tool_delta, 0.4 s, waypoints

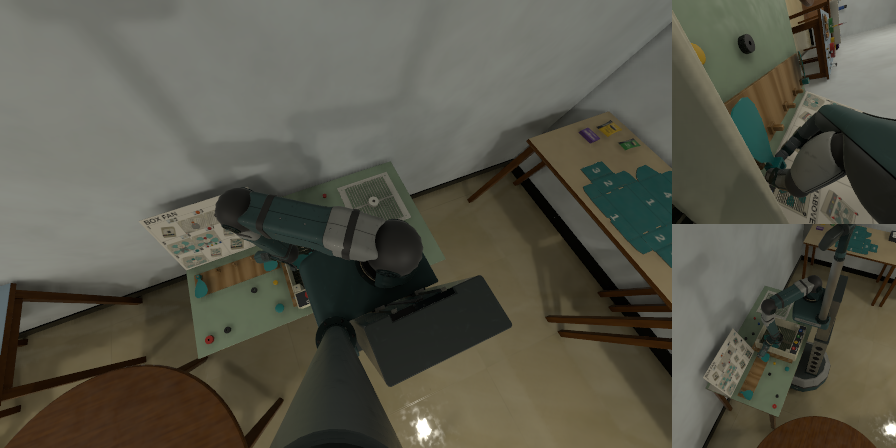R -315 990 252, -19 84 51, -94 0 -35, 4, tips 16 33 124, 16 60 125, 7 44 63. Base. Camera 1791, 0 93 36, 100 0 0

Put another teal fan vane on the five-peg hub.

R469489467503502504496t501514495i502487495m500500500 B500500500
